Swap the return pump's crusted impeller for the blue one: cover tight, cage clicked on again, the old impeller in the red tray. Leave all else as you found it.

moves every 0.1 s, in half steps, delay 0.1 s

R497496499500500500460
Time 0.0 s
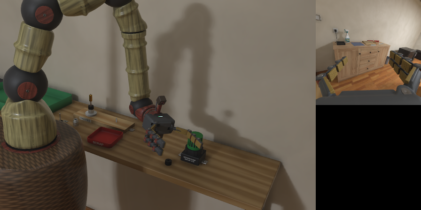C525 R527641476550508414416482449132e469534525

R498498510503496503460
R500500529508492507460
R501502552515486515500
R502506578521478521500
R502508593525472526460
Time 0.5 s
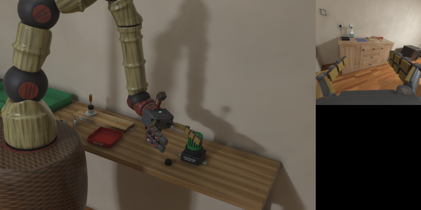C525 R528642487558521421424479439124e462527527

R504508601528470529500
R505508603531470530500
R507510602532470532500
R507510602530470533500
R507510604529468531500
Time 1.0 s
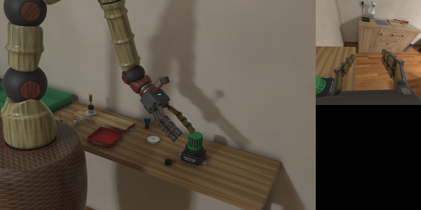C525 R529645515565556448450481416090e446513524

R506510605531468530500
R505510603532470532500
R505508599529470531500
R504506592528472527500
R502506578522478521500
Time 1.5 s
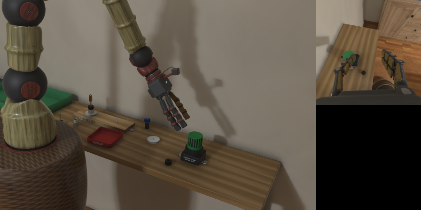C525 R531648540558579480476493403090e442507521

R503502560514488511500
R501502541
R501500526503498501500
R499498512
hold
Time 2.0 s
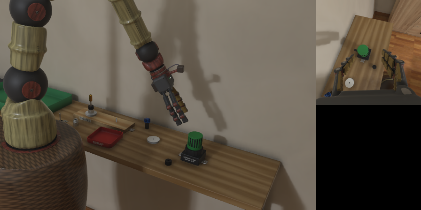C525 R531649553553585491484500401090e444506523

R499498498
hold
hold
hold
hold
hold
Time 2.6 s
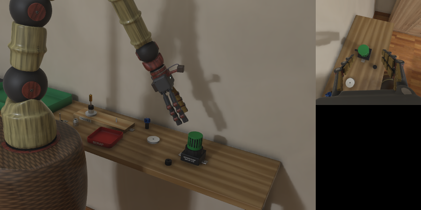C525 R531649553553585492484500401090e444506523

hold
R498494496
R498494495
hold
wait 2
R507510506
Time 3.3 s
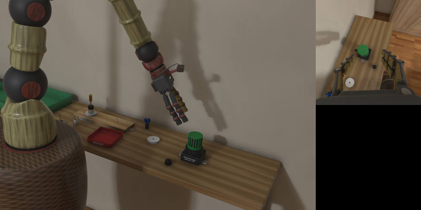C525 R531649553553585492484500401090e443506523

R516526510500498500500
R525546517500494500500
R533560520500494500491
R532568517500496500500
R528568509
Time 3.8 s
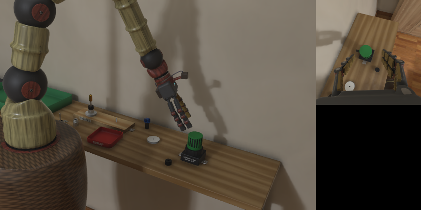C525 R538661557552585493487499401090e455516530

R521560502
R516548497502500499485
R515538495
R514532496
R512524497
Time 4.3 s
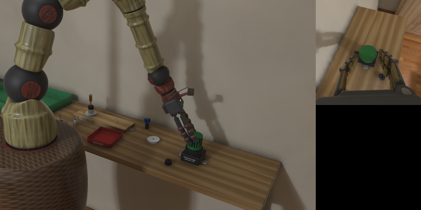C525 R543676557552585493487500401073e463527533

R511514500
R504506498
hold
hold
R497496499500498500475
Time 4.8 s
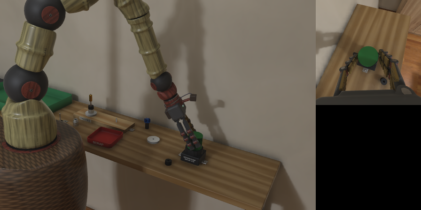C525 R545679557552585493488500401073e465529534

hold
hold
hold
hold
hold
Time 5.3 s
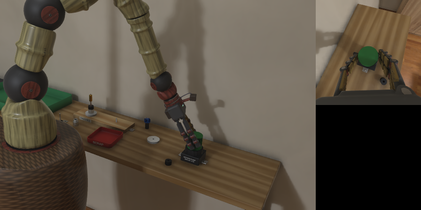C525 R545679557552585494488500401069e465529534

hold
hold
hold
hold
hold
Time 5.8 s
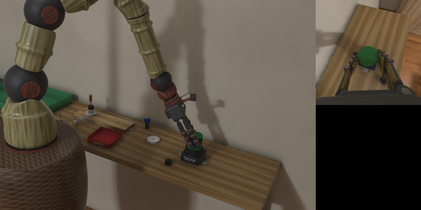C525 R545679557552585494488500401057e465529534

hold
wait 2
R499482498
R498466496
R498444496
R498432496
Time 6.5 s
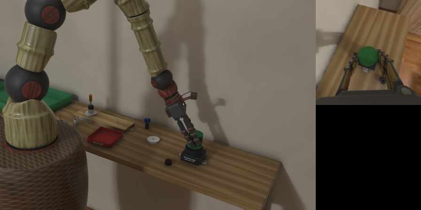C525 R545675557551586494489500401057e464527533

R508428490499502498500
R526424480
R551448457500506500500
R572482437500508500500
R582502428500510500500
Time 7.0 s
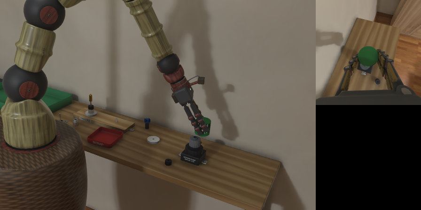C525 R555660549552585492485500401056e463517525

R582510428500510500500
R572528435499508498500
R560550444499510498500
R540572462499512498500
R521588479499514498500
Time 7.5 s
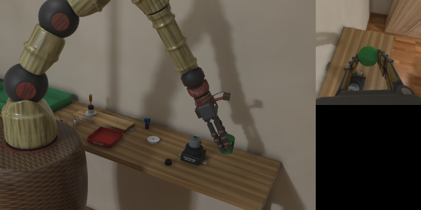C525 R574671533550586487476500403056e479528521

R507586492498512496500
R499572498500508496500
R495552502501506497500
R494538501
R496528500
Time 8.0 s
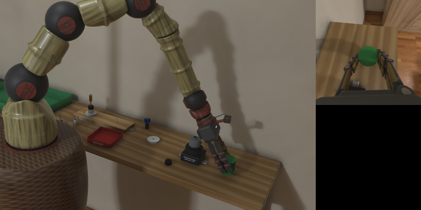C525 R575690532550585483468500405056e486542524

R496522502
R496510502
hold
hold
R497498499500500500521
